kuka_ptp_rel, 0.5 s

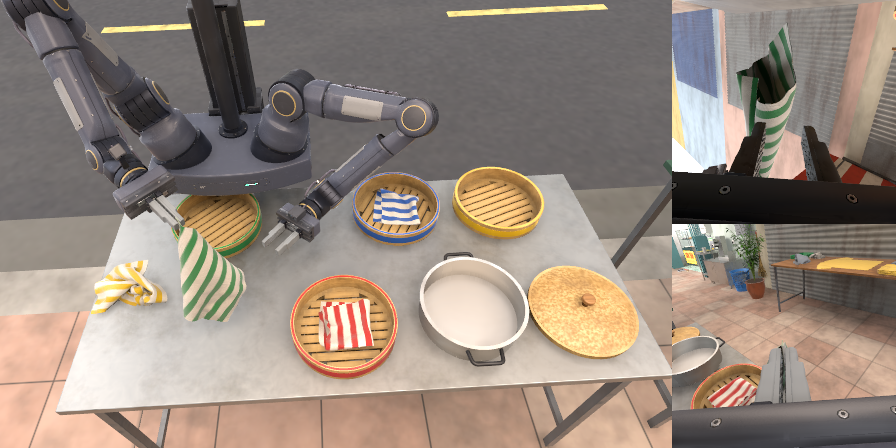R joints -19 20 -12 124 129 39 17, 514 -32 1142, 71 67 -21, 69 -73 0, 2. L joints 61 70 24 129 99 56 -36, 413 127 918, 75 -66 0, 66 75 0, 34. Torso joints 565. Base. Camera 1113 254 1796, -65 3 -76, 7 100 -2

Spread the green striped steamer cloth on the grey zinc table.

R: PTP_REL {A1 -4.33, A2 4.72, A3 -1.19, A4 -4.84, A5 13.18, A6 -2.30, A7 -6.47}
R: GRIP(2.6)
L: PTP_REL {A1 -3.34, A2 9.63, A3 4.17, A4 2.76, A5 19.45, A6 9.65, A7 -20.42}
